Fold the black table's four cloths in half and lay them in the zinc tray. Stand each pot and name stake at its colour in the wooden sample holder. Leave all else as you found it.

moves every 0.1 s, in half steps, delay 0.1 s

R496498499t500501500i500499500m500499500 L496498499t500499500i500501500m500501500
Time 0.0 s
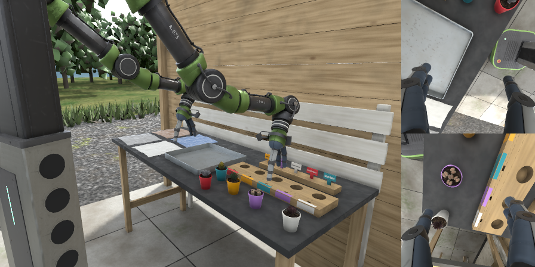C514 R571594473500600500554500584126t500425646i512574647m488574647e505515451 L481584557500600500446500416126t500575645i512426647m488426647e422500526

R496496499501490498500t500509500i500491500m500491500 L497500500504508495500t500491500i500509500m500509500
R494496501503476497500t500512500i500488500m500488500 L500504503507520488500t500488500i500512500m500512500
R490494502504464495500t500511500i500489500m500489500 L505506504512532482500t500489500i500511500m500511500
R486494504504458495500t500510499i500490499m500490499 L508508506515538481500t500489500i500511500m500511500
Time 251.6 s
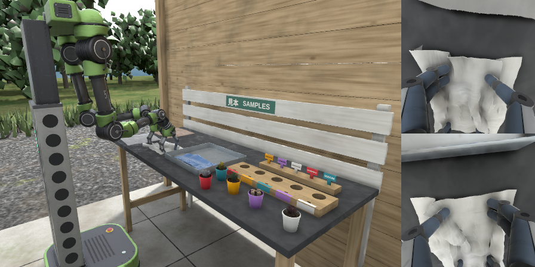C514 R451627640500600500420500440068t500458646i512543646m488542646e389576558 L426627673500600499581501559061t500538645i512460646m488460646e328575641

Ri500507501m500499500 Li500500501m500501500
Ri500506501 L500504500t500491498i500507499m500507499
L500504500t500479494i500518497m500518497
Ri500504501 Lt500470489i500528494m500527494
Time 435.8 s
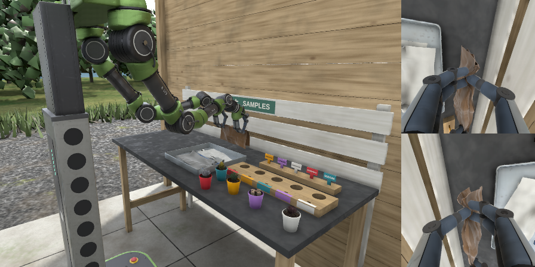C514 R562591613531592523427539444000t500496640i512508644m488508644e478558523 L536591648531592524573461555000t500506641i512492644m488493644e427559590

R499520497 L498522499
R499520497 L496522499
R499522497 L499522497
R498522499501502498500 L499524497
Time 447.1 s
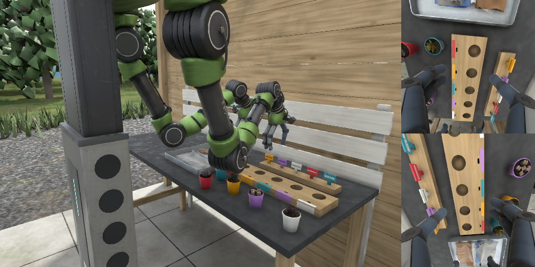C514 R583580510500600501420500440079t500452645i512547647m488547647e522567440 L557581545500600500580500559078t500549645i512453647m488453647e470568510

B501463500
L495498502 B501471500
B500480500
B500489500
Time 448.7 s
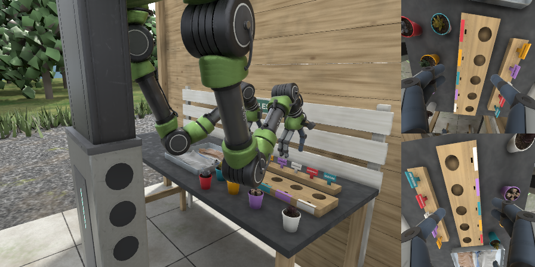C514 R591581489500600501417500444084t500449645i512550647m488550647e532569420 L558581530500600500577500564083t500551645i512450647m488451647e476570493

R486504423500512500500 L421504477500486500500
R485504421500512500500 L419504479500484500500
R484504418498512499500 L415504475499484502500
R482506416498512499500 L414506475499484502500
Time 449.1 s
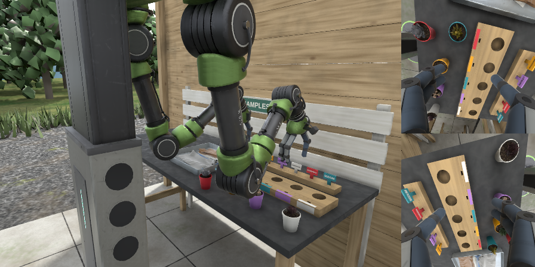C514 R589582476500600501414500450084t500449645i512550647m488550647e527573412 L545582526501600500571499570083t500551645i512450647m488451647e465573489

R482508416498514499500 L414512473499486502500
R479512419500514500500 L417518470500486500500
R475520424500516500500 L421524467502486501500
R470528428500518500500 L423528465500488500500
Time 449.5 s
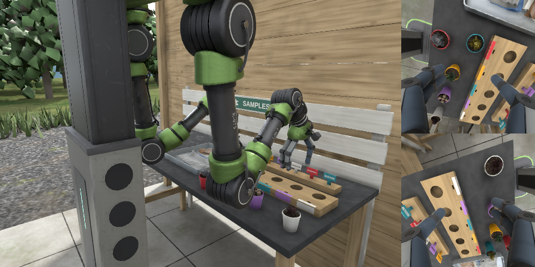C514 R586584462500600501410501457084t500449645i512550647m488550647e521575403 L530584522501600500565500576083t500551645i512450647m488451647e453576484

R468532434497518501500 L427530467499488502500
R468532438498518499500 L431530468499488502500
R469532443500516500500 L434528469500488500500
R470530445500516500500 L438526470500490500500
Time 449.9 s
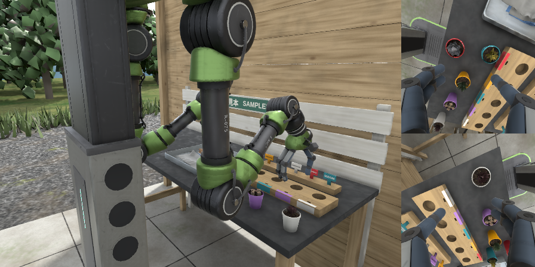C514 R581589451500600500406500467084t500449645i512550647m488550647e512576393 L518589516500600500559500580083t500551645i512450647m488451647e438576479

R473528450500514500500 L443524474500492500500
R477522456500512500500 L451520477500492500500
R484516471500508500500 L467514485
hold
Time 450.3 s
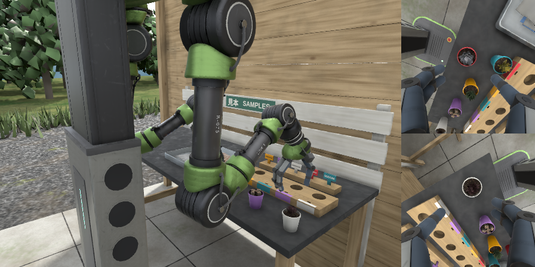C514 R576594443500600501403500474084t500449645i512550647m488550647e503575385 L509593512500600500555500583083t500551645i512450647m488451647e425574475

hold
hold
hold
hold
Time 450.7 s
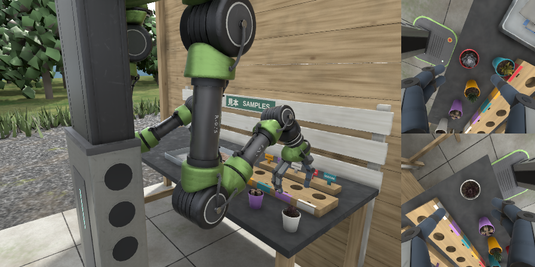C514 R576594442500600501403500475084t500449645i512550647m488550647e502575384 L508594511500600500554500584083t500551645i512450647m488451647e422573475

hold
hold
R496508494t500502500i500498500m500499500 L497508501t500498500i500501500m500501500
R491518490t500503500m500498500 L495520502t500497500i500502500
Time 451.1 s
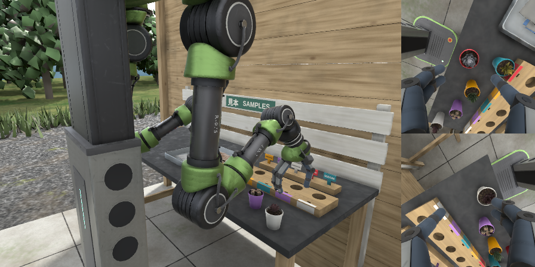C514 R576594442500600501403500475084t500449645i512550647m488550647e502575384 L508594511500600500554500584083t500551645i512450647m488451647e422573475

R487526489t500508500i500494500m500494500 L494530504t500491500i500506500m500506500
R484532486498502499500t500503500i500498500m500498500 L492534506499500502500t500497500i500502500m500502500
R484534486t500498500i500501500 L491538508t500502500i500499500m500500499
R482540485t500496500i500502500m500502500 L493540508t500504500i500498500m500498500
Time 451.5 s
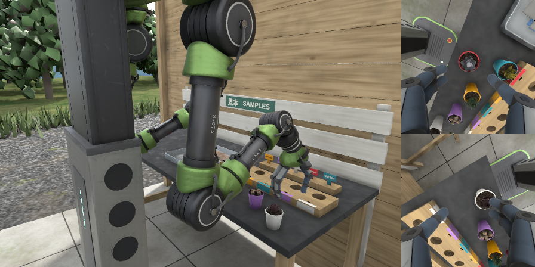C514 R574599440500600500403500476075t500454645i512546647m488546647e499574381 L507599512500600500555500584074t500545645i512454647m488454647e421572474

R485542489 L494544504
R488544492 L497544503
R493544496 L497546501
R497546497 L497544501
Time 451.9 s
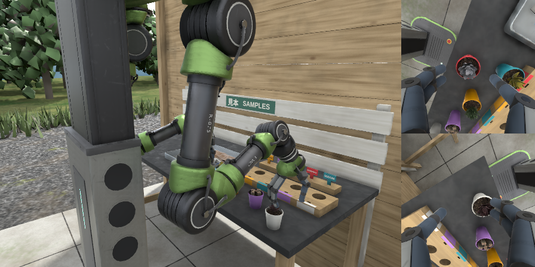C514 R572606438500600500403500476080t500451645i512548647m488548647e495573377 L507606513499600500555501584079t500549645i512452647m488452647e418572472

R499544497 L498542499
R501544498m500497500 L498540499
R501548498m500495502 L501536498
R501552498499500497500m500494503 L502532501
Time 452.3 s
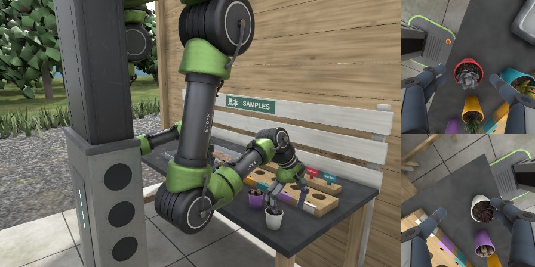C514 R571611438498600500403499476082t500451645i512548647m488553643e494573376 L506614513499600500554501584079t500549645i512452647m488452647e417571471

R501550498m500492505 L504522501
Rm500492503
Rm500488504
Rm500486504
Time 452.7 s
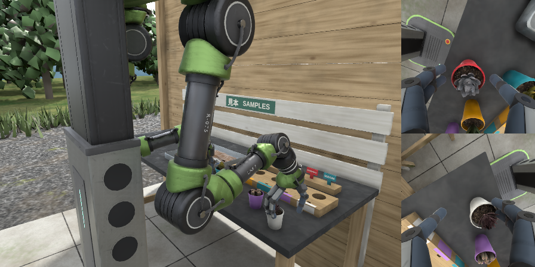C514 R571615438496600500403496475086t500451645i512550646m488557644e494573376 L506617513500600500555500584079t500549645i512452647m488452647e416571471

Ri500497500m500483504
Ri500496501m500481505
Ri500495501m500479505
Rm500477504
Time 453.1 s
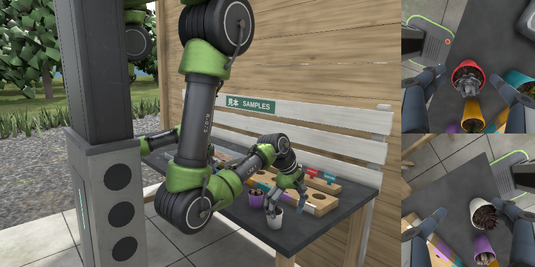C514 R570615438496600499403496475086t500451645i512551646m488558645e494573376 L506617513500600500555500584079t500549645i512452647m488452647e416571471

Ri500495500m500475503 L506500502
Ri500495500m500474503
Rm500474503
Rm500474503
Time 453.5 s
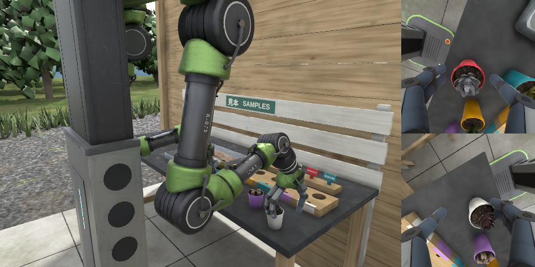C514 R570614438496600500403496475082t500451645i512547647m488553646e494573377 L506617513500600500555500584079t500549645i512452647m488452647e416571471

Ri500499500m500475502
Ri500502500m500476502
Ri500503500
Rt500505500i500495500m500494501 Lt500495500i500505500m500504500
Ri500495500m500498501
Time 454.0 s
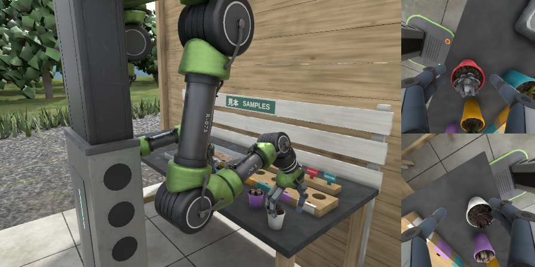C514 R570614438495600500403496475080t500451645i512546647m488549646e494573377 L506617513500600500555500584079t500549645i512452647m488452647e416571471

Rt500505500m500499501 Lt500495500m500504500
Rt500505500i500501500m500498502 Lt500495500i500505500m500505500
Rt500505500 Lt500495500i500505500m500505500
Rt500505500 Lt500495500i500505500m500505500
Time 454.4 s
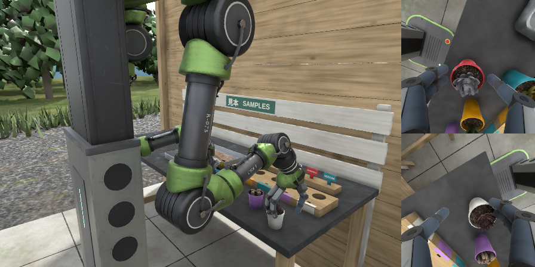C514 R571615438496600500403496475077t500457645i512546647m488554644e494573377 L506617513500600500555500584069t500543645i512457647m488456647e416571471

Rt500505500i500499500 Lt500495500i500505500m500505500
Rt500505500i500499500m500494503 Lt500495500i500505500m500505500
Rt500505500i500499500 Lt500495500i500505500m500505500
Rt500505500m500494503 Lt500495500i500505500m500505500
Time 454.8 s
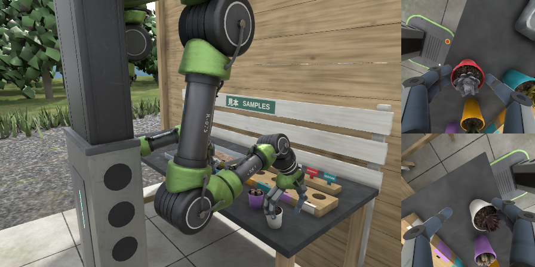C514 R571615438496600499403496475075t500463645i512550646m488559644e493573376 L506617513500600500555500584057t500537646i512463647m488462647e416571471

Rt500505500i500499501 Lt500495500i500505500m500505500
Rt500505500m500493503 Lt500499500i500505500m500505500
Rt500505500i500498501m500493503 Lt500501500i500500499m500501500
Rt500505500i500499500m500493503 Lt500496499i500503499m500502499
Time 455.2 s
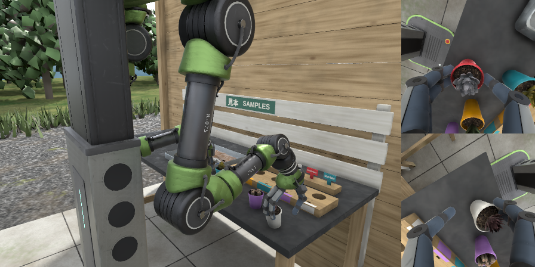C514 R571615438497600499403497475073t500468646i512553646m488563644e493573376 L506617513500600500555500584050t500534646i512467647m488467647e416571471

R504512501t500505500i500499500 Lt500491498i500505499m500504499
Rt500505500i500499500
Rt500505500i500499500 Lm500505499
Rt500505500 Lt500494499i500506499
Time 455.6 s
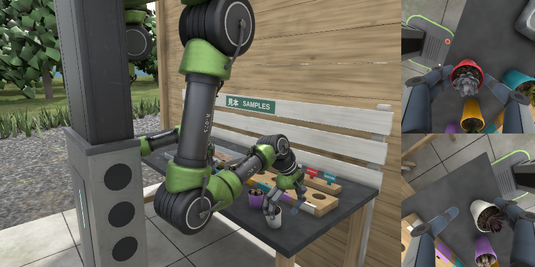C514 R571616438497600499403497475068t500474646i512555646m488564643e493573376 L506617513500600500555500584048t500533645i512467647m488467647e416571471

Rt500505500
Rt500505500
Rt500505500
Rt500505500
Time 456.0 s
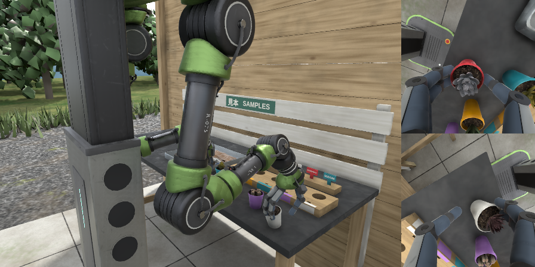C514 R571616438497600499403497475062t500480646i512555646m488564643e493573376 L506617513499600500555500584048t500533645i512467646m488467647e416571471

Rt500505500
Rt500505500
Rt500505500
Rt500505500
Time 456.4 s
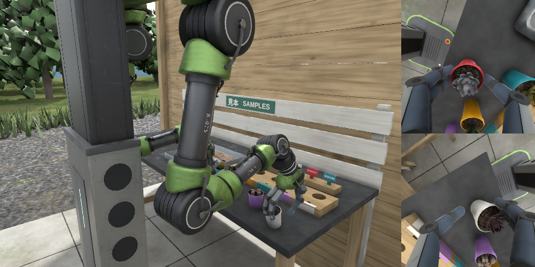C514 R571616438497600499403497475056t500486646i512555646m488564643e493573376 L506617513500600500555500584048t500533645i512467646m488467647e416571471

Rt500505500
Rt500505500
Rt500501499i500497501m500490504
Rt500503498i500494501m500487504
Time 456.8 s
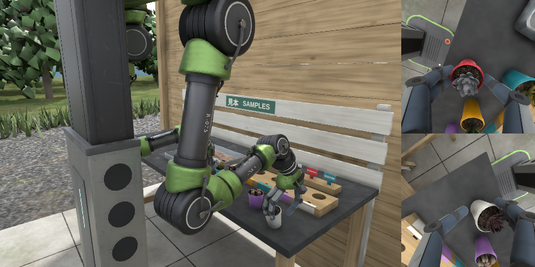C514 R571616438497600499403497475051t500492646i512555646m488565643e493573376 L506617513500600500555500584048t500533645i512467646m488467647e416571471

Rt500503497i500493501m500486504
hold
Rt500502499
hold
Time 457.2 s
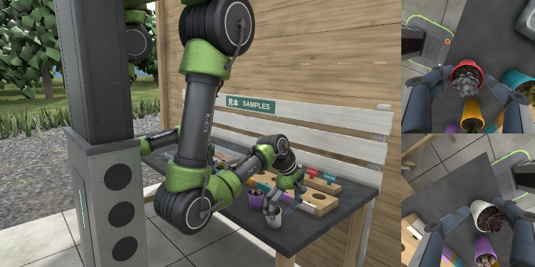C514 R571616438497600499403497475045t500496643i512553647m488563643e493573376 L506617513500600500555500584048t500533645i512467646m488467647e416571471

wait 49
R504510501
R504508501t500490503i500496500m500488503
R504506501t500468505i500499500m500490503
R504506501t500455503i500501500m500492503
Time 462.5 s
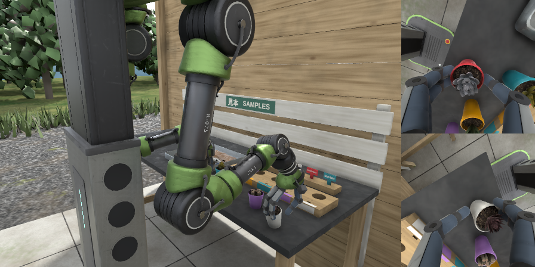C514 R571615438497600499403497475049t500491644i512552647m488562644e493573376 L506617513500600500555500584048t500533645i512467646m488467647e416571471

R504504501t500463500i500502500m500492503
R502502501t500475498m500490504
R502502501m500487504
R502500501m500486504
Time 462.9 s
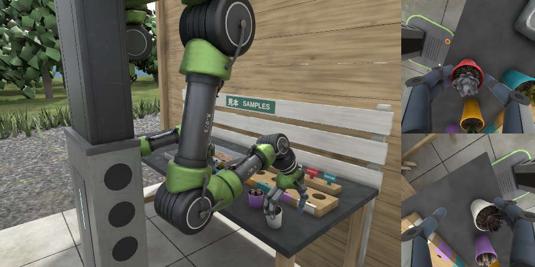C514 R571615438498600499403498475093t500448646i512554647m488562644e493573376 L507617513499600500555501584048t500533645i512467646m488467647e416571471

R502500501m500485504
R502500501m500486503
R503500499m500486503
R503500499m500487502
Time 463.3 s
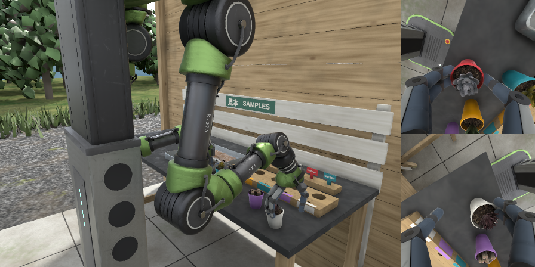C514 R571614438498600500403498476093t500445646i512554647m488556647e493573376 L507617514499600500555501584048t500533645i512467646m488467647e416571471

R503500499
R501500498
R501500498m500493501
R501498498m500494501
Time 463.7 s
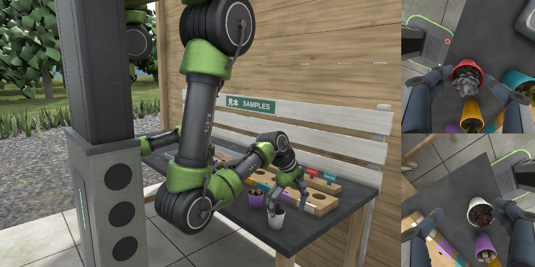C514 R571613438498600500403498476090t500445646i512554647m488550647e493573376 L507617514499600500555501584048t500533645i512467646m488467646e416571471

R503496499m500496501
R503494499m500497500
R503492499m500498500
R500490500
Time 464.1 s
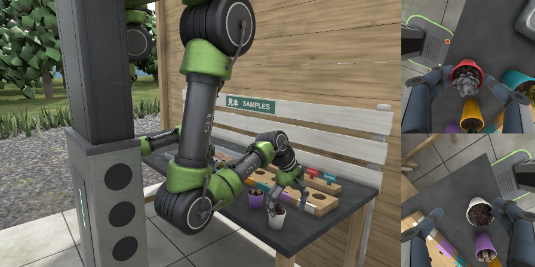C514 R571613438499600499403499476090t500445646i512554647m488549648e493573376 L507617514499600500555501584048t500533645i512467646m488467646e416571471

R500490500m500500499
R498490499m500503499
R498490499m500505499
R498490499
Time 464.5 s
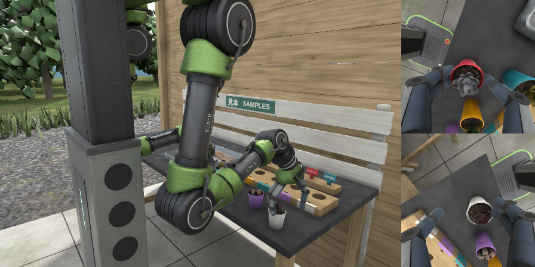C514 R571611438500600500403500476090t500445646i512554647m488550647e493573376 L507617514499600500555501584048t500533645i512467646m488467646e416571471

R500490500m500503500
R500492500
R500494500
hold
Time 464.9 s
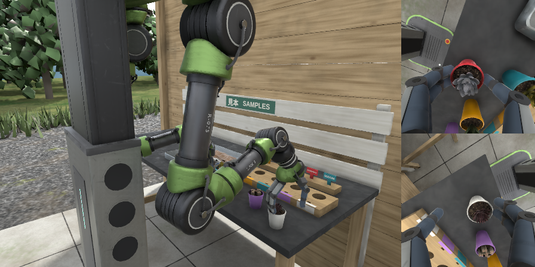C514 R571610438500600499403500476092t500445646i512554647m488553647e494573376 L507617514499600500555501584048t500533645i512467646m488467646e416571471

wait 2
R493498502
R488498504
R481500506
R478500507
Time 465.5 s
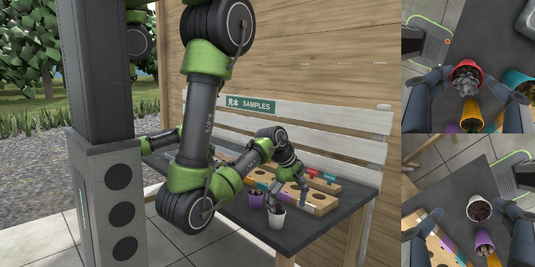C514 R571609438500600499403500476092t500445646i512554647m488554647e494573375 L507617514499600500555501584048t500533645i512467646m488467646e416571471

R476500509
R476500509
R476506509502500501500
R481514506
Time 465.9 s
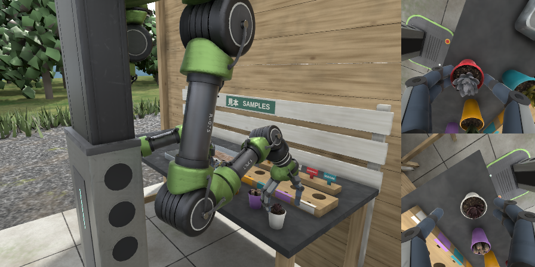C514 R567609440500600499403500476092t500445646i512554647m488554647e494572373 L507617514499600500555501584048t500533645i512467646m488467646e416571471

R488520504
R493524502
R497526501
R498524499
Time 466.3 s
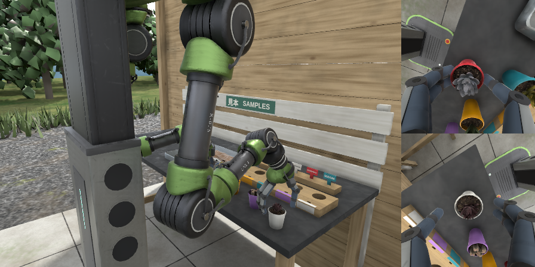C514 R565612441500600500403500476092t500445646i512554647m488554647e494572371 L507617514499600500555501584048t500533645i512467646m488467646e416571471

R498522499
R498520499
hold
hold
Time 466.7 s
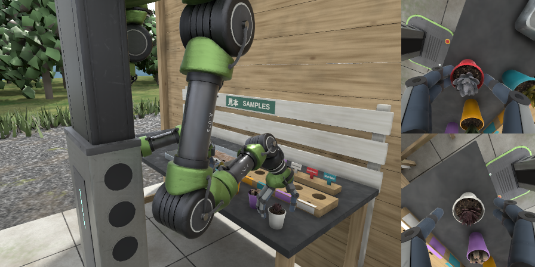C514 R564616441500600500403500476092t500445646i512554647m488554647e493572371 L507617514499600500555501584048t500533645i512467646m488467646e416571471

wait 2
Rt500503500i500496500m500497500
Rt500504500i500495500m500496500
Ri500495500m500496500
Rt500504500i500495500m500496500
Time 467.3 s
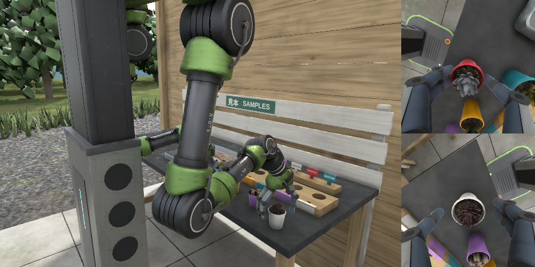C514 R564617441500600500403500476088t500447646i512551647m488552647e493572371 L507617514499600500555501584048t500533645i512467646m488467646e416571471

Rt500504500i500495500m500496500
Rt500504500i500495500m500496500
Rt500504500i500495500m500495500
Rt500504500i500495500m500495500
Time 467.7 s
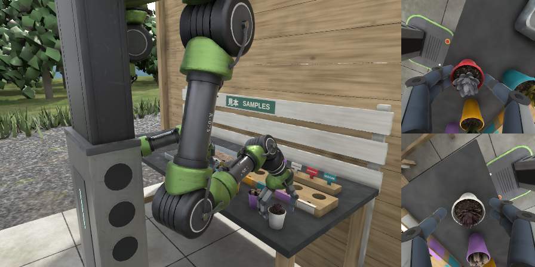C514 R564617441500600500403500476078t500451646i512546647m488547647e493572371 L507617514499600500555501584048t500533645i512467646m488467646e416571471

Rt500504500i500495500m500495500
Rt500504500i500495500m500495500
Rt500504500i500495500m500495500
Rt500505500i500495500m500495500
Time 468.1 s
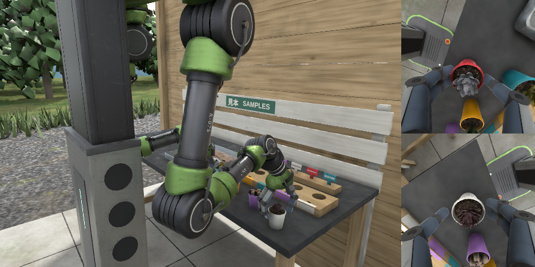C514 R564617441500600500403500476068t500456646i512540647m488542647e493572371 L507617514499600500555501584048t500533645i512467646m488467646e416571471

Rt500505500i500495500m500495500
Rt500505500i500495500m500495500
Rt500505500i500495500m500495500
Rt500505500i500495500m500495500
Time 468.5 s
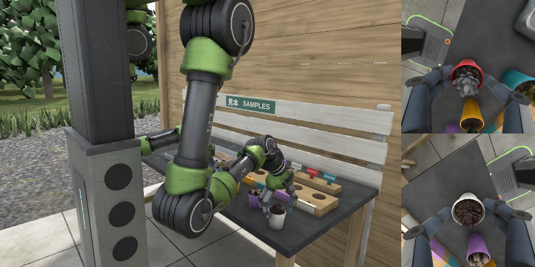C514 R564617441500600500403500476057t500462646i512535647m488536647e493572371 L507617514499600500555501584048t500533645i512467646m488467646e416571471

Rt500505500i500495500m500495500
Rt500501500i500500499m500495500
Rt500503499i500498499m500498499
Rt500506498i500496499m500496499
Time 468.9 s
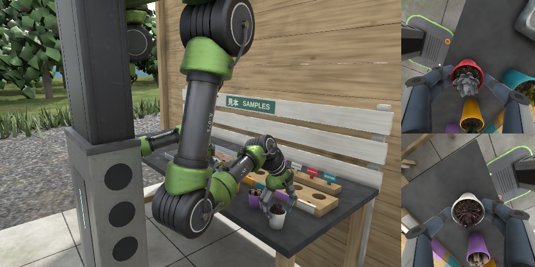C514 R564617441500600500403500476051t500464646i512532647m488532647e493572371 L507617514499600500555501584048t500533645i512467646m488467646e416571471

Rt500508498i500494499
Rm500495499
hold
Rm500494499
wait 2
R500490500 L498488499
R500478500 L498474499
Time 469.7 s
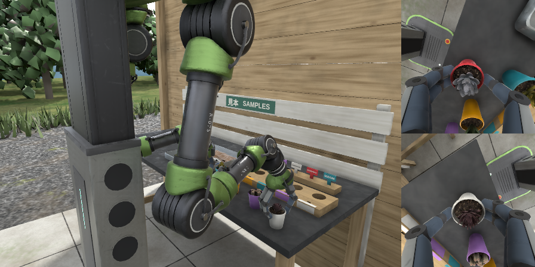C514 R564617441500600500403500476049t500466645i512532646m488532647e493572371 L507617514499600500555501584048t500533645i512467646m488467646e416571471

R500468500 L500462500501500498500
R500464500 L502456501
R504462501 L502454501
R507462504 L503452503
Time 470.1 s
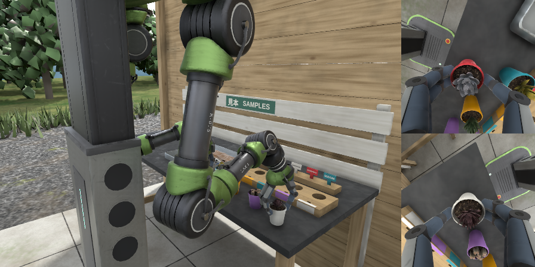C514 R565613441500600500403500476049t500466645i512532646m488532647e494572371 L507612514500600500555500584048t500533645i512467646m488467646e417571471

R510460508 L505450504
R512460508 L507448504
R516460510 L510446508
R521464513 L513448511
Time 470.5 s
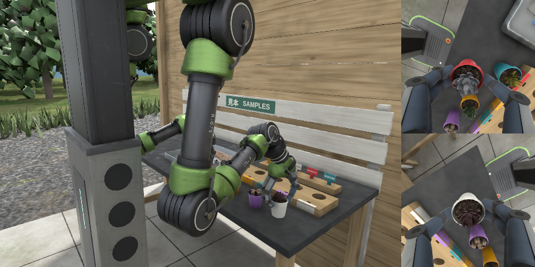C514 R566607442500600500403500476049t500466645i512532646m488532647e496573374 L508604514500600500555500584048t500533645i512467646m488467646e420572472

R528470518 L519450517
R533474522 L525452521
R536476525 L530452525
R537476527 L531452527
